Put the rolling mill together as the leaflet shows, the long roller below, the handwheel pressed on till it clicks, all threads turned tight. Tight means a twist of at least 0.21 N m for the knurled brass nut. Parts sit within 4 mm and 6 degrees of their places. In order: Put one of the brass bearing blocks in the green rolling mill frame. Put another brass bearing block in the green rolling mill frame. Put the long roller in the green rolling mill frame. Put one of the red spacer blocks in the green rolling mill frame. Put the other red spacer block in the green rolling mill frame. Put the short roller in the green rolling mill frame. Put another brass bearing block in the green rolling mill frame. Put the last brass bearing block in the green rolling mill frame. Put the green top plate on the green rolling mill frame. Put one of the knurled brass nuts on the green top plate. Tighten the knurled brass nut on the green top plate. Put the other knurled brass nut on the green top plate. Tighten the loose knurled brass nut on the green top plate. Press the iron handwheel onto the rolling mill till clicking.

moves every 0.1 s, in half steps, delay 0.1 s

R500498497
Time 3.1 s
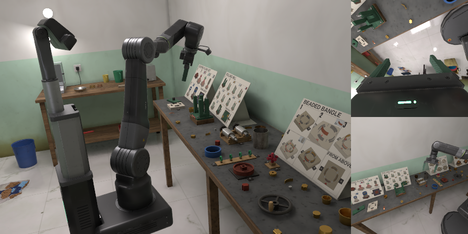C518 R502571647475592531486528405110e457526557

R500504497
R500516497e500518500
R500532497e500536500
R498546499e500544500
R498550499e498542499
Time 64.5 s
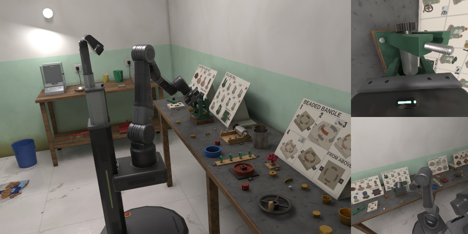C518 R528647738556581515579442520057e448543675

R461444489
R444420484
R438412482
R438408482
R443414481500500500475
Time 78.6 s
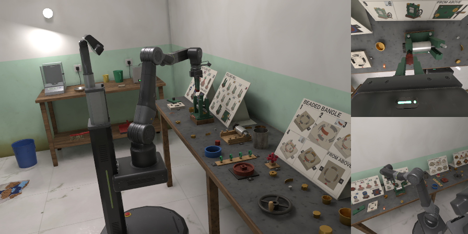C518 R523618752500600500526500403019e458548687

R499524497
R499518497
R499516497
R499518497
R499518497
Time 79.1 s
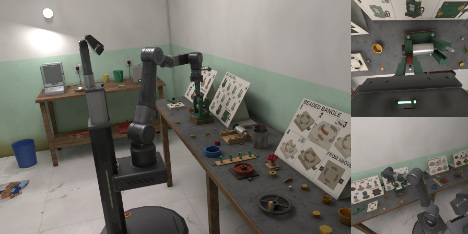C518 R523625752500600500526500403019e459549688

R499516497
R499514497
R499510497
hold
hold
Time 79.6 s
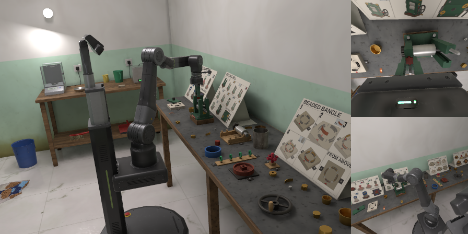C518 R523629752500600500526500403019e460549688

hold
R499516497
R499534497
R499538497
R499530497
R499520497
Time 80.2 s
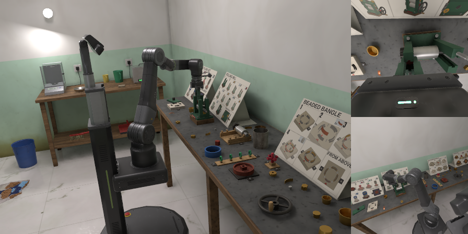C518 R523636752500600500526500403019e461550690

R499514497
hold
R499502497
hold
hold
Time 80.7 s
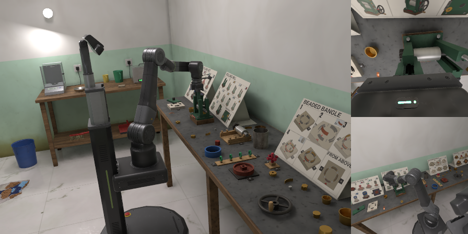C518 R523638752500600500526500403019e461550690

R499498497500500500510
hold
hold
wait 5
R500466500
R500430500
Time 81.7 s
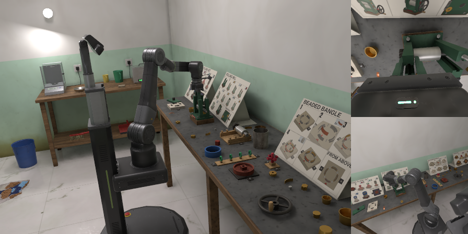C518 R523638752500600499526500403029e461550690

R499406497
R499402493501500498503
R502416484502502494500
R505438472506506490500
R509466461510508485500
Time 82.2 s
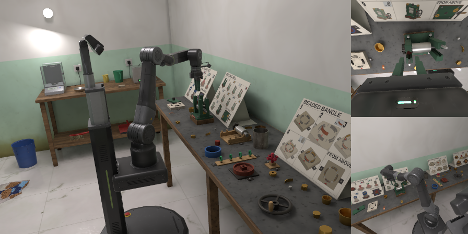C518 R524615750503600501525500403032e456547683

R511486452512510481500
R511498452512510481500
R511500451512510481500
R513502441515512478500
R517502427519514475500
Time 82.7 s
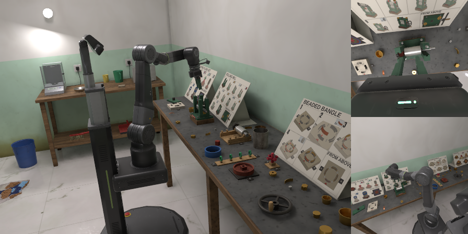C518 R526613740518598510517507402032e449543671

R518504419520516471500
R519506415520516471500
R520506409522518472500
R521508401521518474500
R518510397518518477500
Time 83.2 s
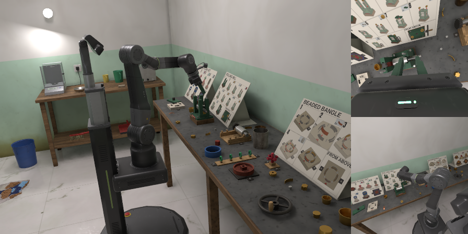C518 R531614718543587523507522403032e434541652

R518514402514518482500
R514514417507518488500
R512516432501516496500
R511522431499514504500
R511528420496514511500
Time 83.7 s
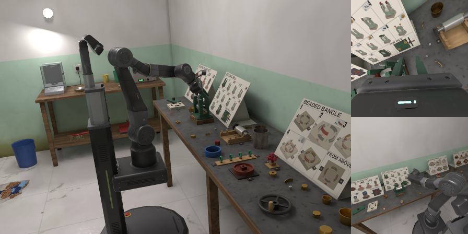C518 R535618695558578524495532405032e423542644

R508536406496518520500
R509544398495520528500
R509548398495518533500
R507546402495518535500
R506544405494518536500
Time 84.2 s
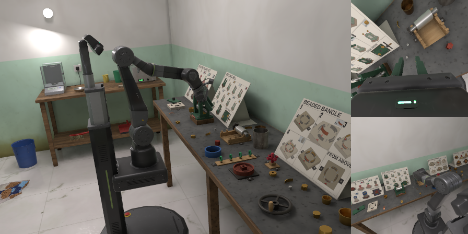C518 R538629668543590513473526407032e430541652

R504544411494516536500
R504540422493514534500
R502532432492514529500
R501526444494512526500
R502526453494510521500
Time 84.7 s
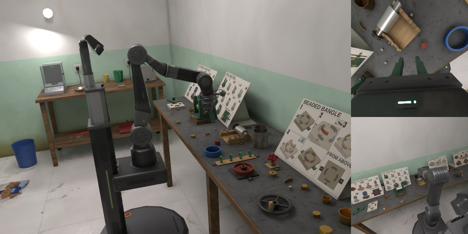C518 R538639648518598505456512411032e445541655

R501538455494508519500
R499552454494508519500
R500560468497506514500
R500558485497504507500
R497536497
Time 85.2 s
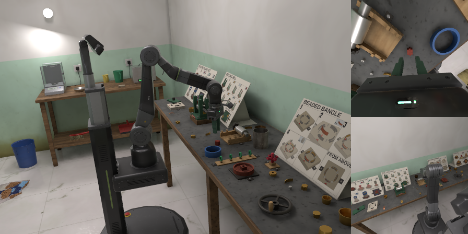C518 R539650636501600500449501414032e461544653

R498512499
hold
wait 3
R499500502
R499500504
hold
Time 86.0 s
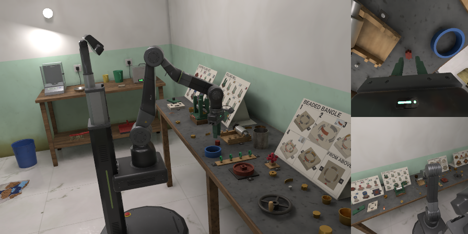C518 R539655636500600499448499415032e464545653

hold
hold
R500516500
R502530501
R502532501500502500500
R500522500
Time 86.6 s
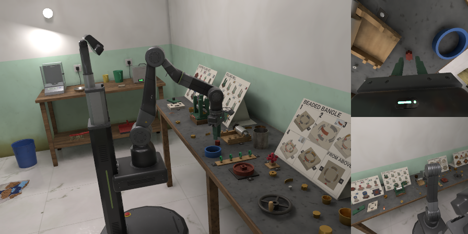C518 R539658636500600499448499415032e467545654

R497516501
R499514502
R500508500
hold
hold
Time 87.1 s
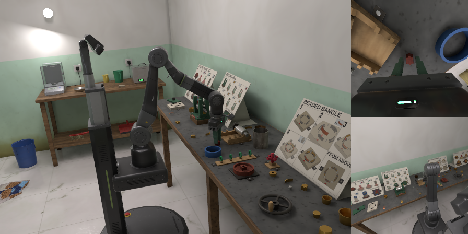C518 R539663636500600499447499415032e470546653

R497500501501500498468
hold
R498498499500500500500
R500498500
hold
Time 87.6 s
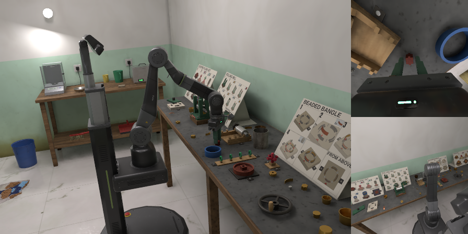C518 R539663636500600500447500415032e470546653

hold
hold
hold
hold
hold
R497466501
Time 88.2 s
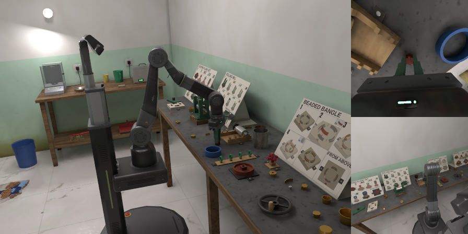C518 R539663636500600500447500415019e470546653

R497432501
R499406508501498496500
R499402519502494490500
R499414534503492482500
R498436547503488475500
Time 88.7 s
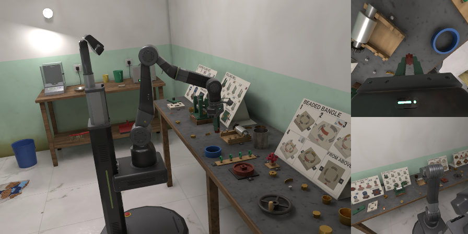C518 R540641640508600501450505413019e453542654

R501460556504486469500
R501472561503484467500
R502474565503484465500
R500474569503484465500
R499472571502484464500
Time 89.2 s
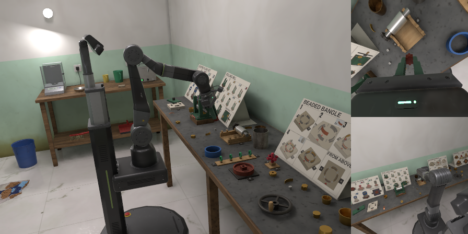C518 R540633657536593506467519408019e434541654

R500472575502482464500
R497470581501480466500
R496468585500480468500
R496470580501482477500
R494474573501482487500
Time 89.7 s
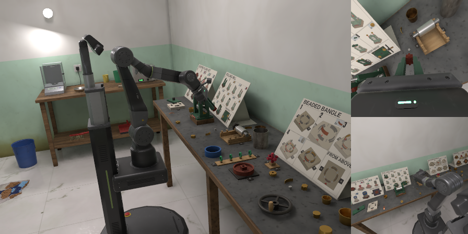C518 R539625678560579514489525404019e423542648

R494478569499482497500
R491480570495484507500
R489480575489482517500
R487476581484480524500
R485476580482480527500
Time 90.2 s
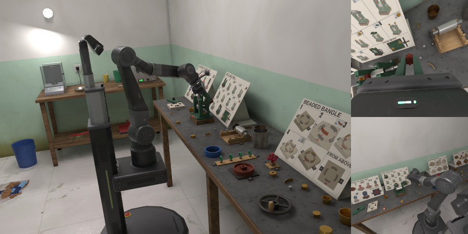C518 R537620695552583518502519402019e426541648

R483478573484482530500
R486480568483484532500
R485482565483484532500
R485482563483484532500
R485482559485484533500
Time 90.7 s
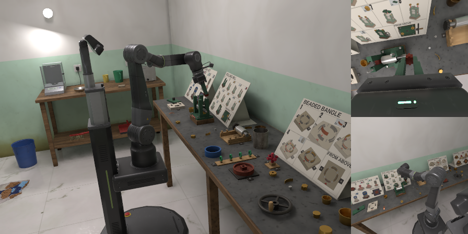C518 R533614714525596509514506401019e440541658

R485486552487484532500
R488492545489486528500
R491508533492490520500
R494522521495494513500
R497518507
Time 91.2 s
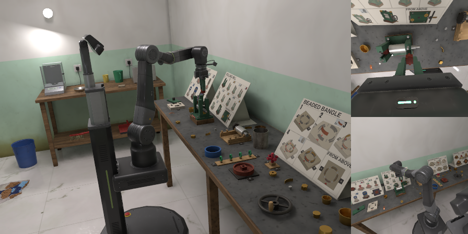C518 R530613726501600500525500403019e454544672

hold
hold
hold
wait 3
R500500496
hold
